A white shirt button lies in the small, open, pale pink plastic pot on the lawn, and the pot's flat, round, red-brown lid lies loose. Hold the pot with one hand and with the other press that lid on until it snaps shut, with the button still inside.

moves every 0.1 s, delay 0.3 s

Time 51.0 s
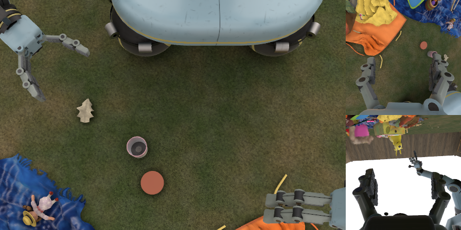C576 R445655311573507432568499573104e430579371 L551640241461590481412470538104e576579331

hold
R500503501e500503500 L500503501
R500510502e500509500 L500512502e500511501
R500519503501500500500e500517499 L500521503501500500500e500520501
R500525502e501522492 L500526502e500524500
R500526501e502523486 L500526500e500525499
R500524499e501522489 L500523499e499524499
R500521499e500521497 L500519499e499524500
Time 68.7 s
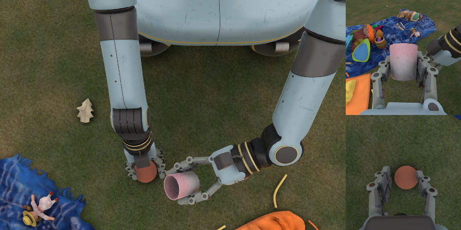C576 R484714267509591459403500477061e472603345 L502677256414537465468514594046e566597327

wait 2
R495507501
R490514502
R492515501
R496510499
R498505499
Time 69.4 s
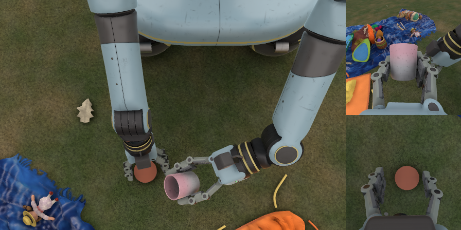C576 R483716268509591460403500477077e472603343 L502677256414537465468514594046e566596327

hold
hold
R500501501500500500471
hold
hold
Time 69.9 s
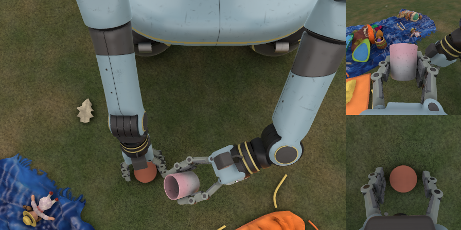C576 R482719268510591460403500477078e470601334 L502677256414537465468514594046e566596327

hold
hold
R495502499 L500500500
hold
L500500500
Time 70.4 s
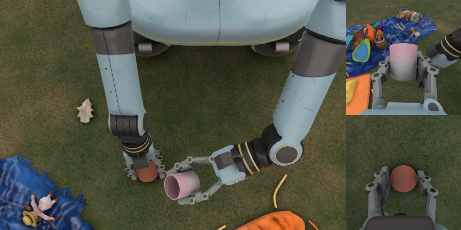C576 R483719268512591460403502477058e470601335 L502677256414537465468514594046e566596327

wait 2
L506491497499501504500
L513482494497501508500
L520475492496502511500
L522471492495502513500
L522471491495503513500
L520473492496503512500
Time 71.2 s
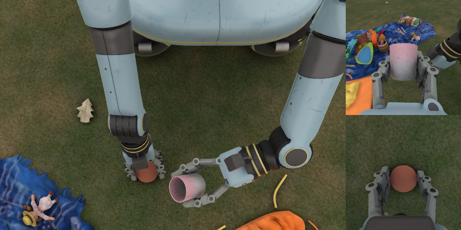C576 R483719268511591460403502477058e470601334 L506672255411530465468514594046e568597328

L517477492496502510500
L513482495497501509500
L508490497
L503496499
hold
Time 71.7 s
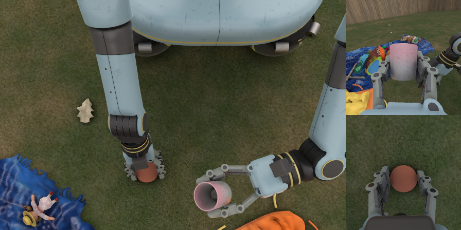C576 R483719268511591460403502477058e470601334 L515660251406510468469515594046e576597325

hold
R498488495
R499472491499500501500
R502458488499500498500
R502452488499500496500
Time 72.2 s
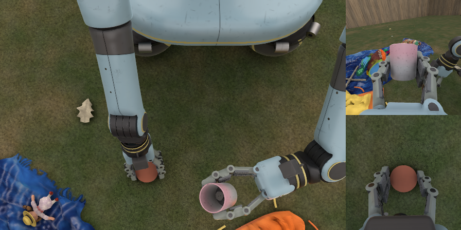C576 R483719268511591460403502477058e470601335 L517657250405506468469514594046e577597324

R503448486499500494500
R505446484498500493500
R508447480498499491500
R512449477498497489500
R515450477498495487500
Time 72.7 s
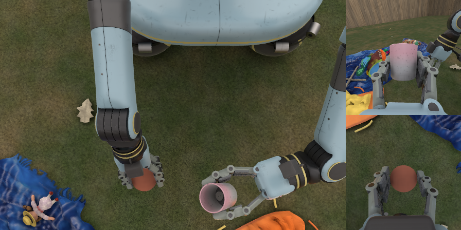C576 R483695261516590459403507478057e470604352 L517657250405506468469514594046e577597324

R518449479497493486500
R520448482497491486500
R522448486498489486500
R523449492499487485500
R523452496499486485500
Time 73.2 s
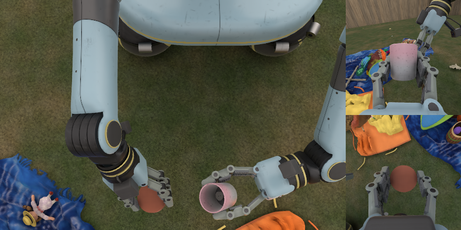C576 R490669249537583457408525470057e468604352 L517657250405506468469514594046e577597324

R523456501499485486500
R523462504499484487500
R526474507498485489500
R528488508498487491500
R525501507499491494500
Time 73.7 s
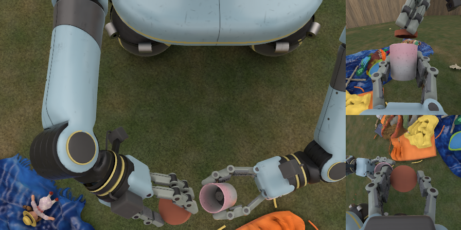C576 R501644247564570468426545450057e464603345 L517657250405506468469514594046e577597324

R518509505499496497500
R510508503
R503503502
hold
hold
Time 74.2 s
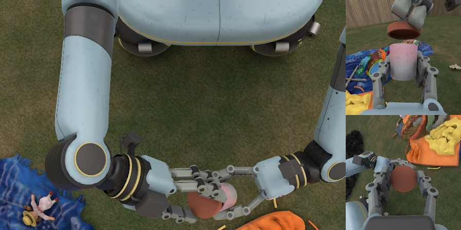C576 R513642249576561478440551438057e468603342 L517657250406506468469514594046e577597324

R502503500501499499500
R504506499
R504506499500500499500
R504505501
R504505502
R504505501
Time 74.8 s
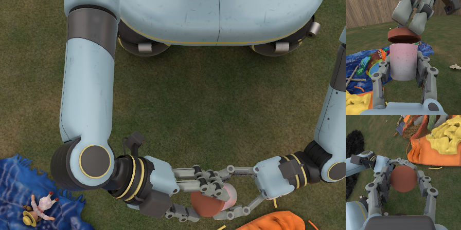C576 R514644250577561479441552438057e469603341 L517657250406506468469514594046e577597324

R503505500
R503504500
R503504501
R503503501
L499499500501500496500
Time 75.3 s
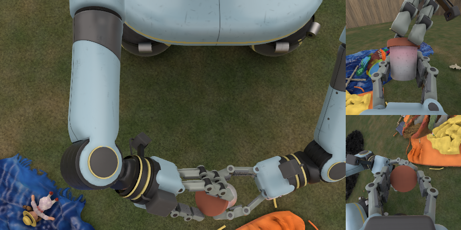C576 R516647250577560478441552438057e470602341 L517657250406506468469514594046e577597324

L499499500503499491500
R501501501 L499499500504498488500
L500500501504498486500
L500499500504498484500
L500499500505497484500
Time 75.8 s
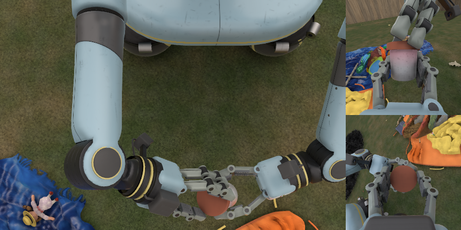C576 R517648250577560478441552438057e471602341 L518658250406513468470514594045e577599329

L499499499504497486500
L499498499503498488500
L498498499502499493500
hold
hold
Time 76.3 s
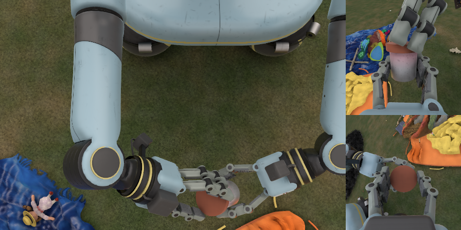C576 R517648250577560478441552438057e470602341 L519659251414539466469514594045e573602342

hold
R499499501
R496496500 L496498499499500502500
R495495500 L496500499497501507500
R496495499 L497502499495502512500
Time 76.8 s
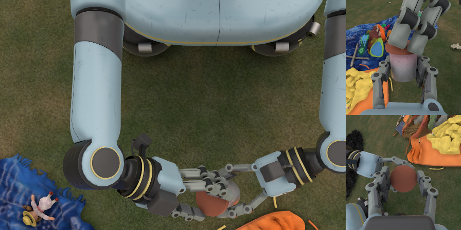C576 R517648250577560478441552438057e470602341 L520659251417545466470514594045e572602343

R497496499 L499502499494503513500
R498497499 L499501499495502511500
L500500499497501506500
L500500500
hold
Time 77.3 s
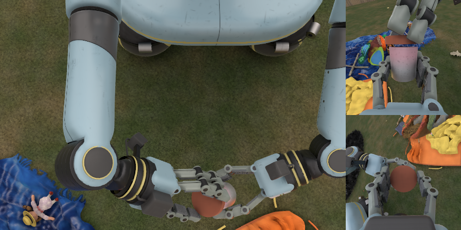C576 R514646250577560478441552438057e469603341 L518659250410528467470516594045e574601338

L500499501500500500500
L500499500
hold
R499501501499501499500
R499502501499501497500
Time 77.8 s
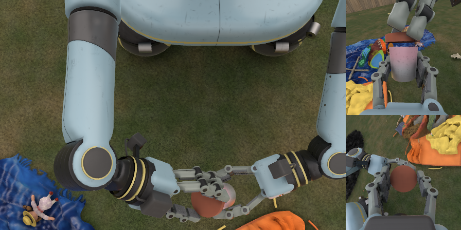C576 R514646250577560478441552438057e469603341 L518659250409524466470517594045e575601335

R500504501
R502504501
R504504501
R504505501
R504505500
R504505500
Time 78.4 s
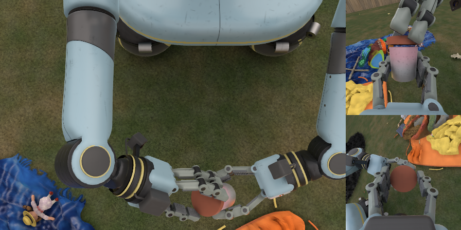C576 R514647250578558477442554438057e468603342 L518659250409524466470517594045e575601335

R504506501
R505506502
R505507502
R506508502
R506509501
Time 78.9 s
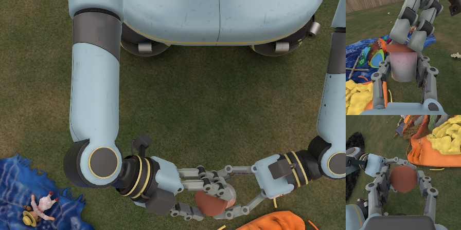C576 R516650250578558477442553438057e470603342 L518660250409525466470517594045e576601335

R506508501
R504508501
R504507501
hold
L494492499
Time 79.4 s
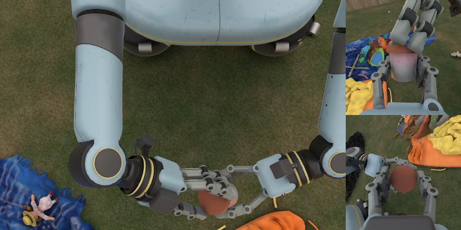C576 R518651250579558477443554438058e470602341 L519661250409525466470516594045e576601335

R503506501
R500502501
R497497500
R496495500
R496495500
R497497500500500500500
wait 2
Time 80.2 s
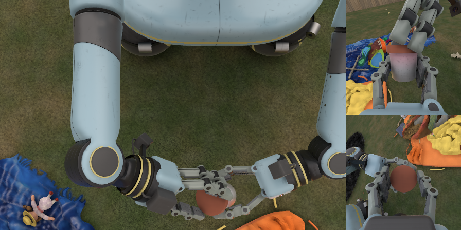C576 R516650250578558477442553438057e470603342 L518659250409525466470517594045e575601335

L502500500500500501533
hold
hold
hold
hold
hold
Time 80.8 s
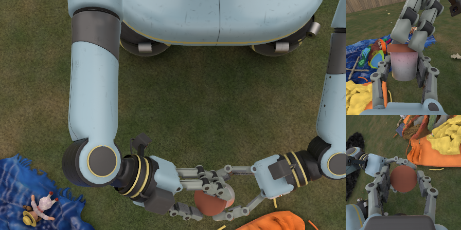C576 R516649250578558477442553438057e469603342 L518659250409524466470517594055e575601335

R495500498 L506498503
R485503495 L517495507
R475509495499499502500 L526493510
R470517500498499505500 L528492510
R469525509497498508500 L526493509
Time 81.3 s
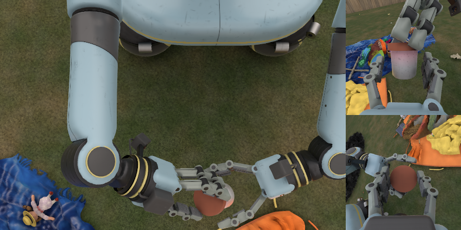C576 R515649250578558477442553438057e468603342 L519659250409524467470517594079e576601336

R471533519495496512500 L522494508
R473537527494495516500 L515496506
R474537532495494517500
R475534533495493516500
R475532533495492516500 L499499500
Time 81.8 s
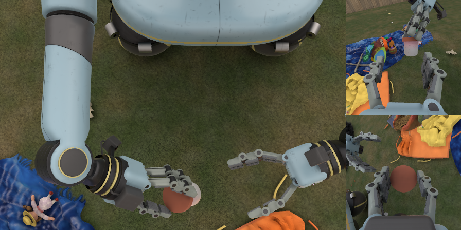C576 R500660252572565477439544434057e460603343 L532655255409524467470517594079e584603344

R475531534495491516500
R476530534496491516500
R477531532496491515500
R479533529497491513500
R484534521498493509500
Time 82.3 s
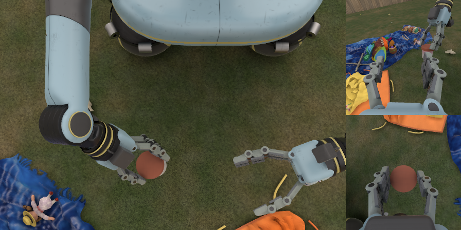C576 R486679270553582478440518422057e457604357 L534655256409524467470517594079e585603345

R492534511499496505500
R498531503500499502500
R500526501
R499520500
R499514500
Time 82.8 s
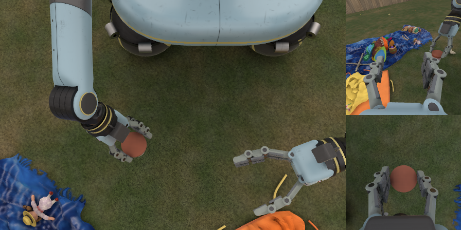C576 R477697282540590480450503414057e456604362 L533655256409524467470517594079e585603345

R500508501
hold
hold
R500501501500500501524
hold
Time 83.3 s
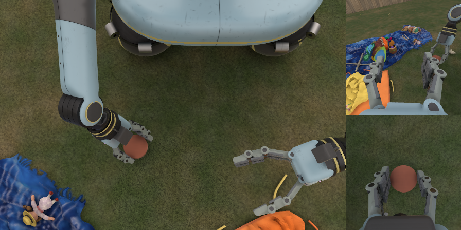C576 R477707283539590480449503414058e457604355 L533655256409524467470517594079e585603345

hold
hold
hold
hold
R500497500
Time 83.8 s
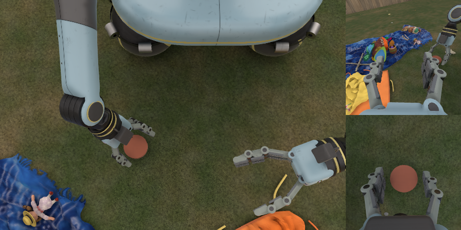C576 R477707283538590480449502414082e458604355 L533655256409524467470517594079e585603345

R498484502
R494470503
R492461504
R493459505
R494463505500500499500
R495470503
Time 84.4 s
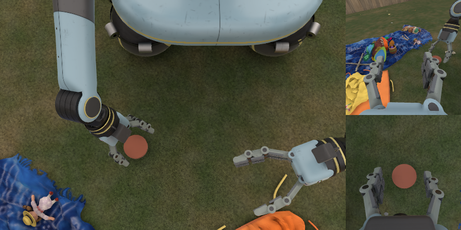C576 R476701284538590480449502414082e456604361 L533655256409524467470517594079e585603345

R497482502
hold
hold
hold
hold
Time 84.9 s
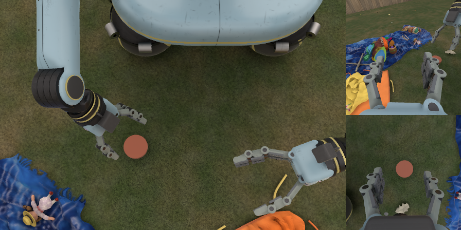C576 R473684285539590480449502414082e452603371 L534655256409524467470517594079e585603345

hold
hold
hold
hold
hold
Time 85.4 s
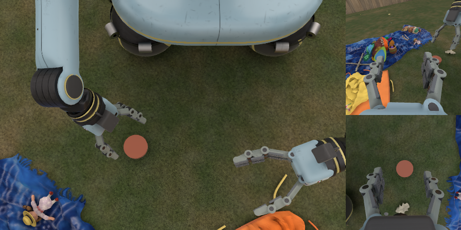C576 R473684285539590480449503414082e452603371 L533655256409524467470517594079e585603345

hold
hold
hold
hold
hold
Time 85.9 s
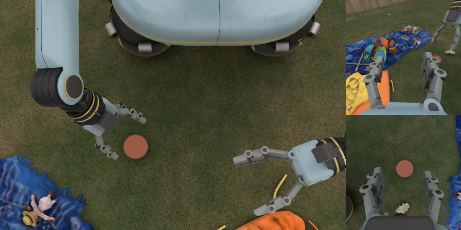C576 R473684285539590480449503414082e452603371 L533655256409524467470517594079e585603345

done
